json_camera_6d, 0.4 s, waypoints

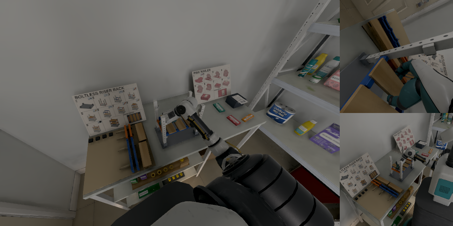R -13 68 739, -12 34 93, -92 31 -23, 45, tips 14 17 124, 24 76 125, 6 76 126, -10 42 56, -22 42 51. Base. Camera 712, 0 -70 -71
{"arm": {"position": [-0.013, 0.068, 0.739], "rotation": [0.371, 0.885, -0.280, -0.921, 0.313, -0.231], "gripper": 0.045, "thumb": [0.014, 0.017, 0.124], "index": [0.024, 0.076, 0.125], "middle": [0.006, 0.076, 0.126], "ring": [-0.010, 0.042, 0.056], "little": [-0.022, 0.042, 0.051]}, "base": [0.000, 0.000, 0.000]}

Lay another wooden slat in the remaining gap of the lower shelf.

{"arm": {"position": [-0.012, 0.068, 0.737], "rotation": [0.371, 0.885, -0.280, -0.921, 0.313, -0.231], "gripper": 0.050, "thumb": [0.014, 0.013, 0.124], "index": [0.024, 0.080, 0.125], "middle": [0.006, 0.080, 0.126], "ring": [-0.010, 0.041, 0.056], "little": [-0.022, 0.042, 0.051]}, "base": [0.000, 0.000, 0.000]}
